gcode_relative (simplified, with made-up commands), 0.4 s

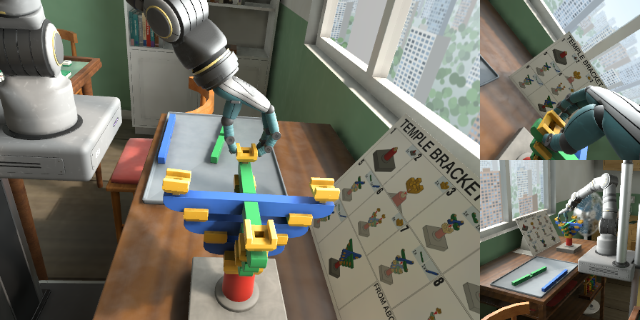R 465 -225 244, 2 -10 -99, 100 -1 2, 28, tips 13 19 104, 20 59 105, 5 59 105. Base. Camera 398 -684 493, 11 85 -51, 99 -7 10

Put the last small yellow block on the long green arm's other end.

G91 G1 X1.6 Y-1.4 Z0.7 A3.1 B0.5 C-1.3 S27.5
M100 (thumb) -1.4 -11.4 2.7
M100 (index) 0.5 6.0 0.9
M100 (middle) 0.5 5.8 0.8
